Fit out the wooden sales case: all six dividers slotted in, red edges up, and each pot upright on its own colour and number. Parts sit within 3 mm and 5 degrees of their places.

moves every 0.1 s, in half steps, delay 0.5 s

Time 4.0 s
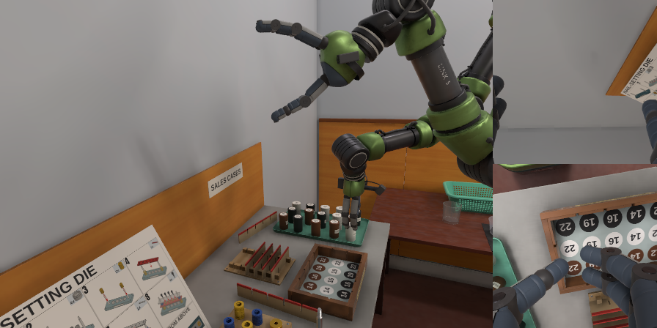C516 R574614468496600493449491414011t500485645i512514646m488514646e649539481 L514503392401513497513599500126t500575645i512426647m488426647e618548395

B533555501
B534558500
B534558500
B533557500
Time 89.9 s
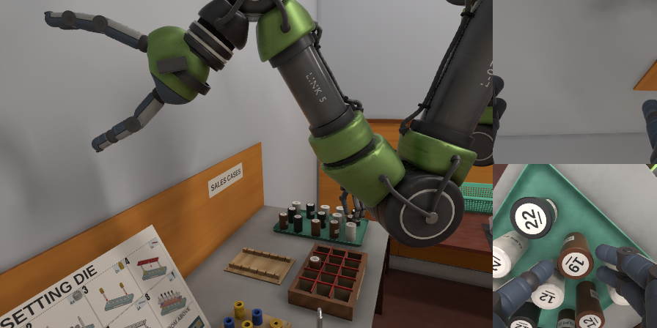C516 R592636526500600500533500406036t500473645i512526647m488525646e645552443 L454503352401513497513599500126t500575645i512426647m488426647e557548355

Rt500511496i500491497m500492498
R503500501t500516495i500488496m500489497
R503490501
R503470501i500487496m500489497
R502440499
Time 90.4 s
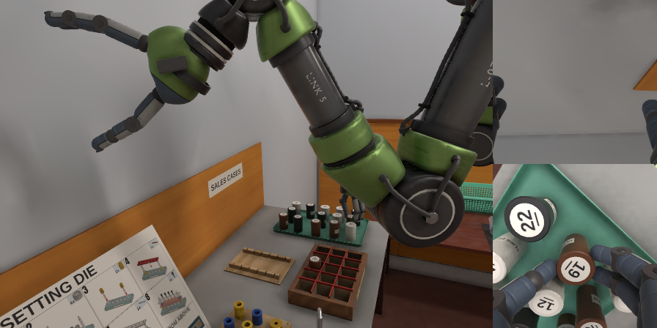C516 R592637526500600500533500406031t500475645i512523647m488523646e645553443 L454503352401513497513599500126t500575645i512426647m488426647e557548355

R500406496
R486394480500498500500
R468402452500494500500
R447430422500490500500
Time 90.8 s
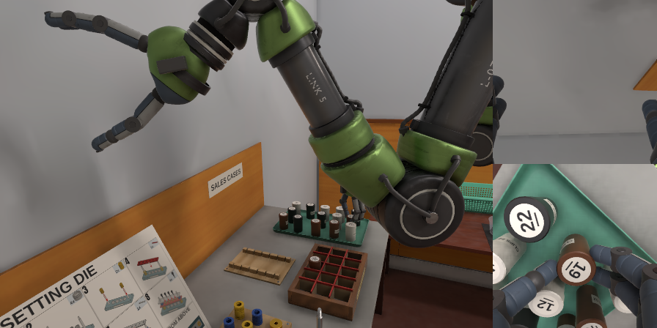C516 R592637526500600500533500406027t500477644i512522646m488522646e645552443 L454503352401513497513599500126t500575645i512426647m488426647e557548355

R431460403500486500500
R424482394500486500500
R422494390500484500500
R421498389498484501500
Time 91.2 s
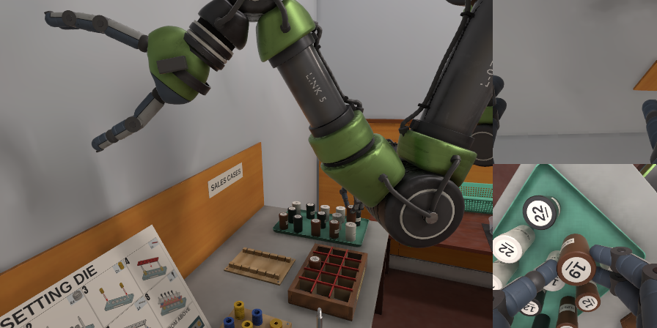C516 R591623524500600500534500406027t500477644i512522646m488521646e649552440 L454503352401513497513599500126t500575645i512426647m488426647e557548355

R421500389498484501500
R421500389498486501500
R420502387498486501500
R420502387498484501500
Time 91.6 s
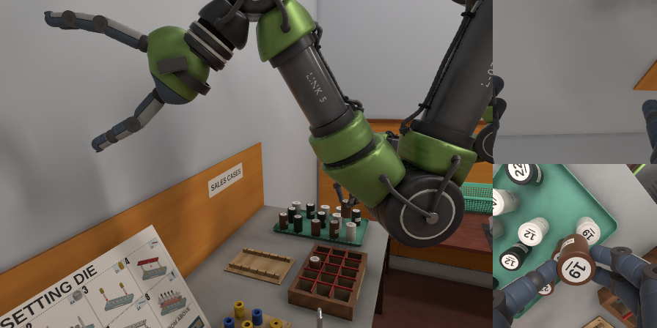C516 R580616510500600501540501408027t500477644i512522646m488521646e656551442 L454503352401513497513599500126t500575645i512426647m488426647e557548355

R420502387498484501500
R427508396498486501500
R439516413498488501500
R457520437
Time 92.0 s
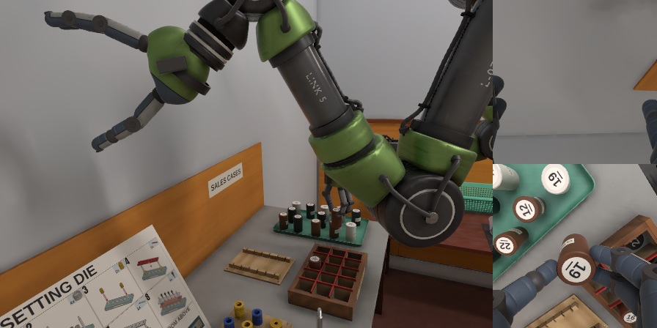C516 R567616492501600501548501412027t500477644i512522646m488521646e656552449 L454503352401513497513599500126t500575645i512426647m488426647e557548355

R477514463498494501500
R491506484
hold
hold
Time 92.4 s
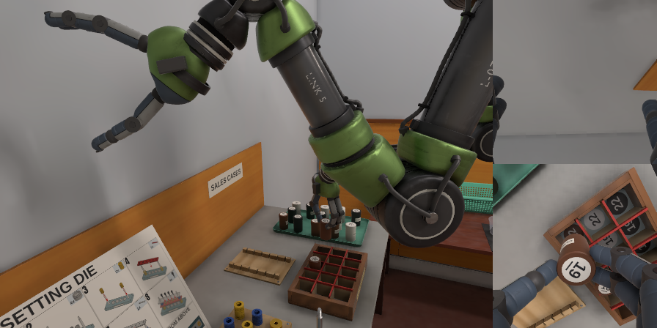C516 R554617474500600501555501416027t500477644i512522646m488521646e648553454 L454503352401513497513599500126t500575645i512426647m488426647e557548355

hold
R503528501497500499500
R502556503496500498500
R504580502
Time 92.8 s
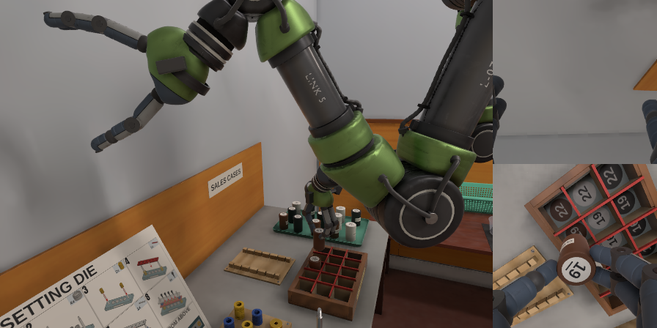C516 R550620468500600501558501418027t500477644i512522646m488521646e646553455 L454503352401513497513599500126t500575645i512426647m488426647e557548355

R504584502
R503568501
R503548501t500510497i500490497m500491497
R502526499t500503499i500497499m500497499
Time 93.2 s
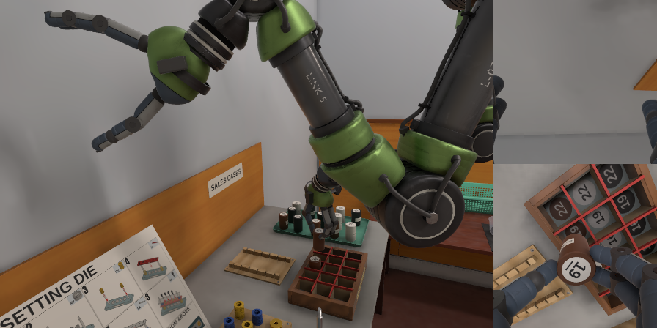C516 R550621468500600500558500418027t500477644i512522646m488521646e645553455 L454503352401513497513599500126t500575645i512426647m488426647e557548355

R503514501t500499500i500501500m500501500
Rt500498500i500502500m500502500
Rt500497500i500503500m500503500
Ri500503500m500503500
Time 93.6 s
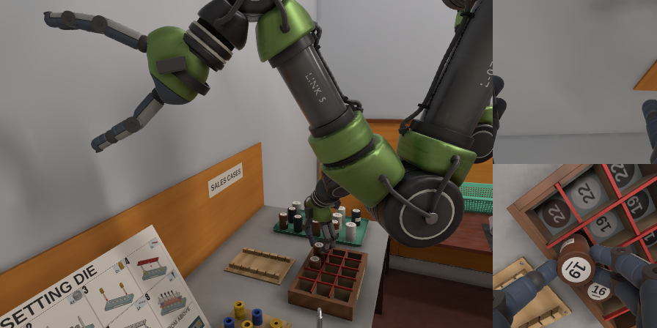C516 R550634469501600499558498418027t500477644i512522646m488521646e642554455 L454503352401513497513599500126t500575645i512426647m488426647e557548355

hold
Ri500502500m500503500
Rt500498501i500502500
R503484501
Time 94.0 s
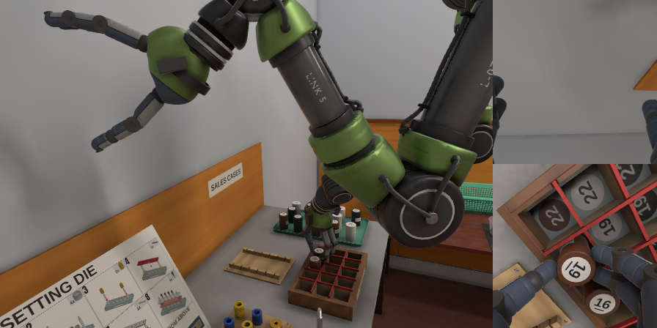C516 R550637469501600499558498418032t500475644i512524646m488524646e641554455 L454503352401513497513599500126t500575645i512426647m488426647e557548355

R503456501
R507434524
R512426562m500501500
R519440602
R523462630
R525482645
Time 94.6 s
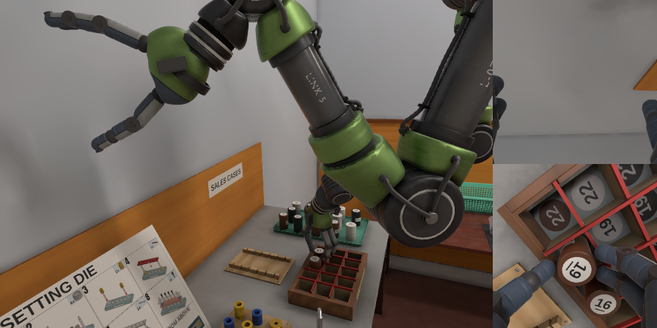C516 R550636469501600499558498418039t500472645i512528646m488527646e642554455 L454503352401513497513599500126t500575645i512426647m488426647e557548355

R525494649503500501500 L503498501
R526498651
R528504650504500502500
R525514637
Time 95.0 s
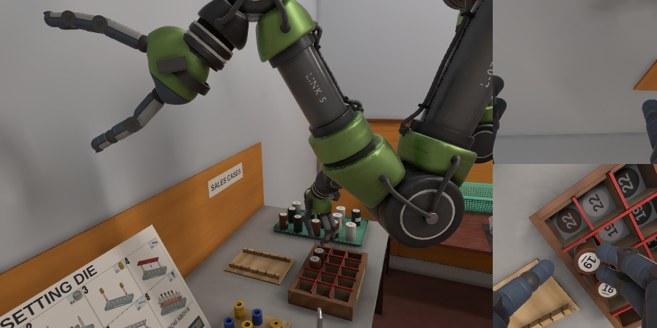C516 R551625479501600498558498418039t500471645i512528646m488528646e645553453 L454503352401513497513599500126t500575645i512426647m488426647e557548355

R522530612
R514534577
R509526541
hold
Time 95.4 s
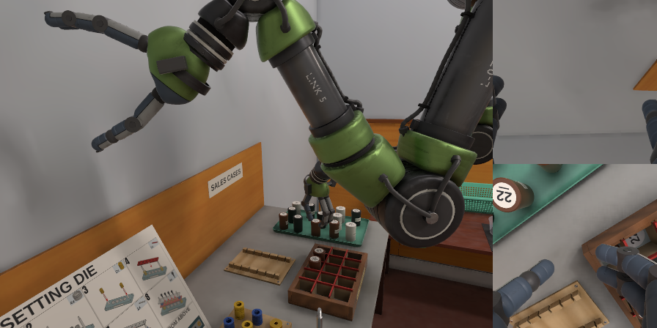C516 R555624502501600499558498418040t500471645i512528646m488528646e641554453 L454503352401513497513599500126t500575645i512426647m488426647e557548355

hold
hold
hold
R500516500
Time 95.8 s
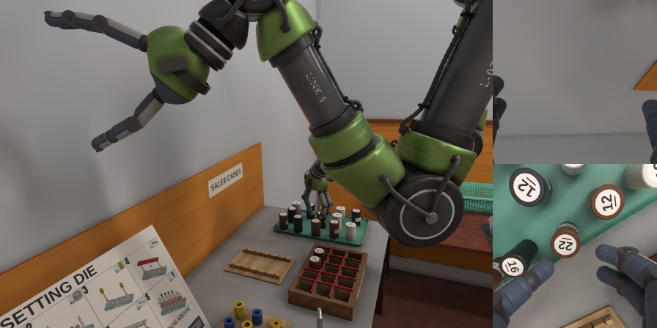C516 R558628519500600499558499418040t500471645i512528646m488528646e636554456 L454503352401513497513599500126t500575645i512426647m488426647e557548355

R500530500
R500542500
R500542500t500504500i500496500m500497500
R502532499t500505500i500495500m500496500
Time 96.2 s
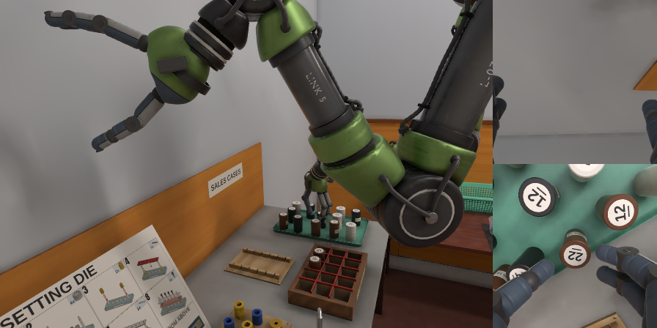C516 R558629521500600500558500418040t500471645i512528646m488528646e636554456 L454503352401513497513599500126t500575645i512426647m488426647e557548355

R502522499
Rt500505500i500495500m500496500
Rt500500501m500496500
Rt500499500i500501500m500496500
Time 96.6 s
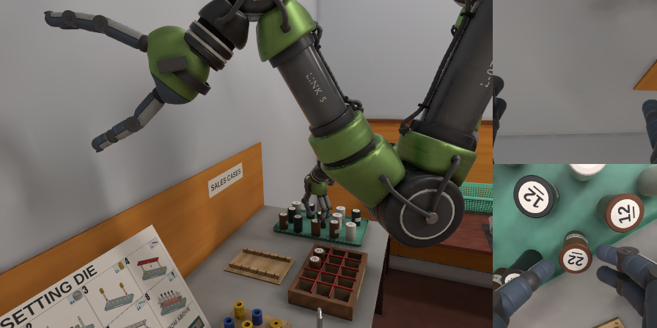C516 R558634521500600500558500418040t500471645i512528646m488528646e634554457 L454503352401513497513599500126t500575645i512426647m488426647e557548355

Rt500504499i500497500m500498500
Rt500512496i500493498m500495499
Rt500514495i500491497m500494498
R502488499t500512496m500493498
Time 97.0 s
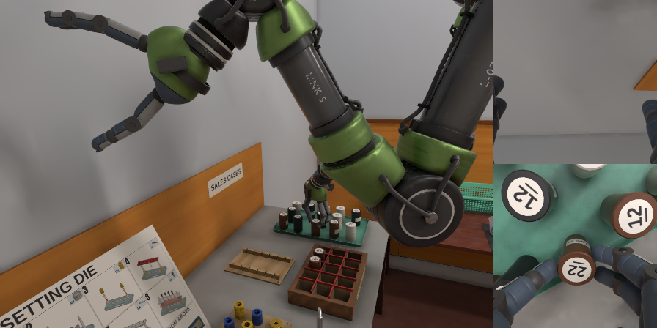C516 R558637521500600500558500418030t500476646i512523647m488524646e633554457 L454503352401513497513599500126t500575645i512426647m488426647e557548355

R502468499i500490497m500491497
R502436496
R502400492
R500390468
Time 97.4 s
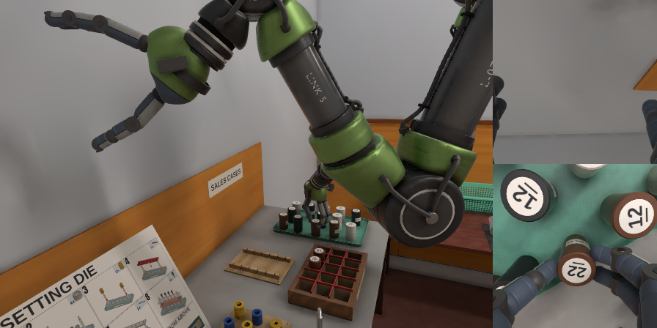C516 R558638521500600500558500418028t500478645i512523647m488523646e633554457 L454503352401513497513599500126t500575645i512426647m488426647e557548355

R497402430502500499500t500511497i500489497
R497434394t500513496i500488497m500489497
R494464368t500514495i500487496m500488496
R493486359t500515495i500487496
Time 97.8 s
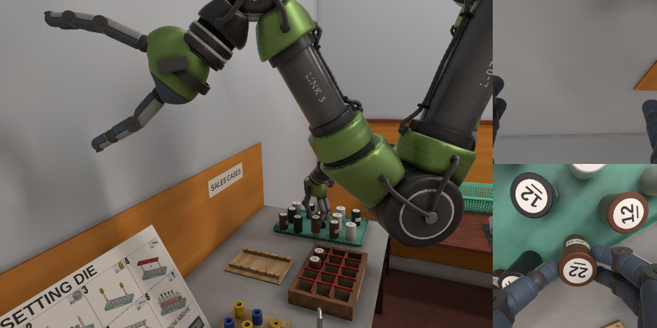C516 R558630520500600500558500418028t500478645i512523646m488523646e636554456 L454503352401513497513599500126t500575645i512426647m488426647e557548355

R493498354
R493508366
R495518386
R496520417
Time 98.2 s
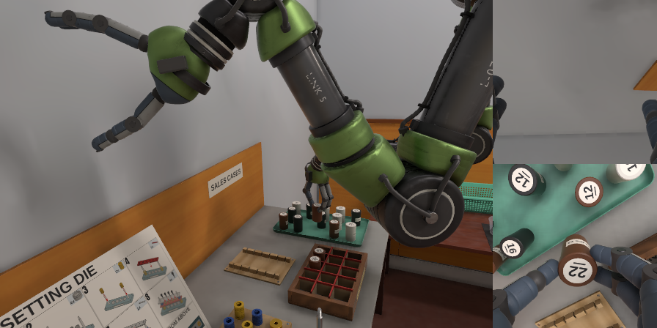C516 R557617507501600501558500418028t500478645i512522646m488523646e643553452 L454503352401513497513599500126t500575645i512426647m488426647e557548355

R498516453
R500508479498500501500
hold
hold
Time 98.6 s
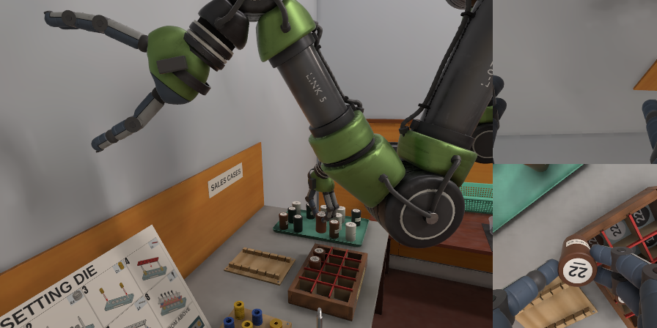C516 R555617485501600501558501418027t500478645i512522646m488523646e650553452 L454503352401513497513599500126t500575645i512426647m488426647e557548355

hold
R501528502496500498500
R502558503494500497500
R500582504
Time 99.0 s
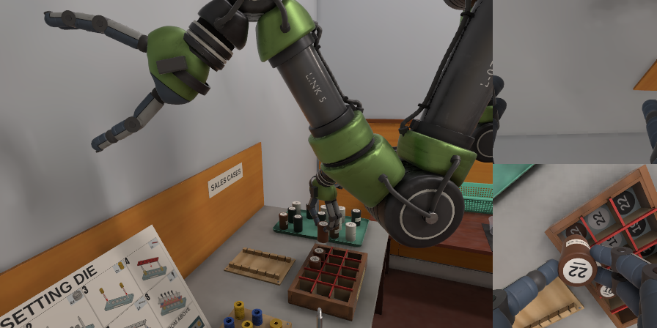C516 R555620479500600501558500418027t500478645i512522646m488523646e650553453 L454503352401513497513599500126t500575645i512426647m488426647e557548355

R502584503
R503570501
R503548501500500500500t500511496i500490497m500491497
R502528499t500504499i500496499m500497499
Rt500499500i500501500m500501500
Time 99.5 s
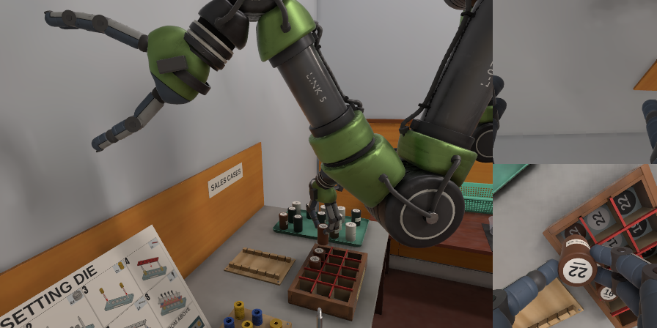C516 R555625479502600499558498418027t500478645i512522646m488523646e648553453 L454503352401513497513599500126t500575645i512426647m488426647e557548355

Rt500498500i500502500m500502500
Rt500497500i500503500m500503500
Rt500497500i500503500m500503500
Ri500503500m500503500
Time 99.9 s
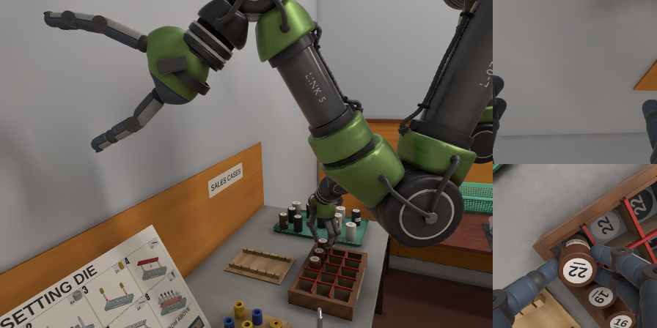C516 R555636479502600498558497418028t500478645i512522646m488523646e645553454 L454503352401513497513599500126t500575645i512426647m488426647e557548355

Rt500497500m500501500
Rm500501500
R503484501i500501500
R504458502t500499500
R512436521500504500500
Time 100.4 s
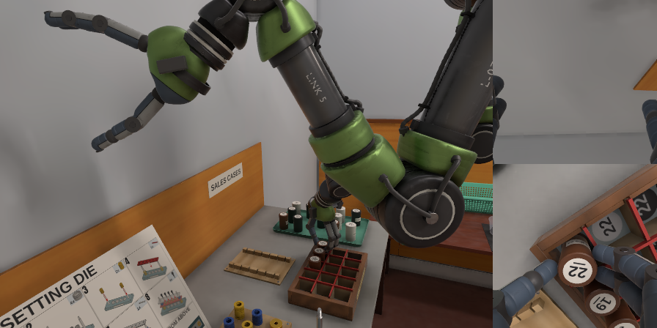C516 R555637479502600498558497418037t500473645i512527647m488527646e645553454 L454503352401513497513599500126t500575645i512426647m488426647e557548355

R527426551500510500500
R544436585501516502500
R558458610501520502500
R564480625503522501500
R567492630503524501500
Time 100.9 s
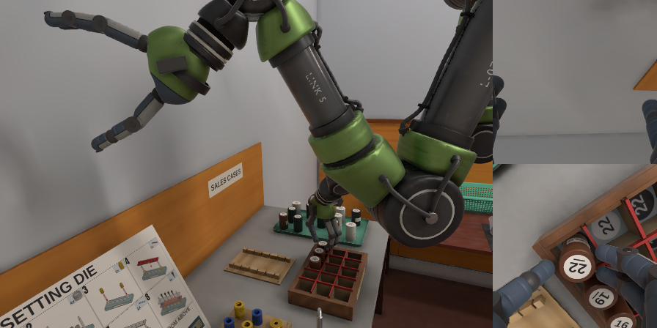C516 R555632480502600498557497418039t500472645i512528647m488528646e647553453 L454503352401513497513599500126t500575645i512426647m488426647e557548355

R566498633503524501500
R566498633503524501500
R566500633503524501500
R568500632504524500500
